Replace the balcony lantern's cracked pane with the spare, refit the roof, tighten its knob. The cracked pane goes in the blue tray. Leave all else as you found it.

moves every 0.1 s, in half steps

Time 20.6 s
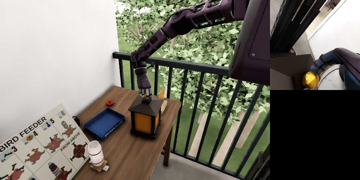C532 R509613418500600501516501401034t513516605i519562605m505563606r492534555l482533550e551526430

R501498499499614501500
R502496496500612500500
R502498496501612501500
R500498494501614501500
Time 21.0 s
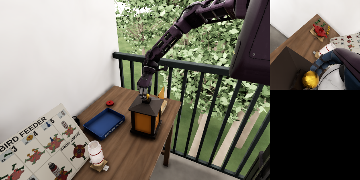C532 R509613419501600500440501420034t513516605i519562605m505563606r492534555l482533550e566521439

R500498494500612503500
R500496494500612503500e493466504
R499498496500612503500e499490501
R501500499500614500500e517528501
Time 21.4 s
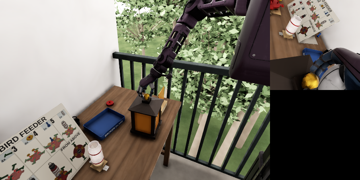C532 R509613418499600499401499486034t513516605i519562605m505563606r492534555l482533550e567515441

R503500500501614499500e533564497
R504500502501614499500
R504500502501614499500
R499500499503614500500e459550470
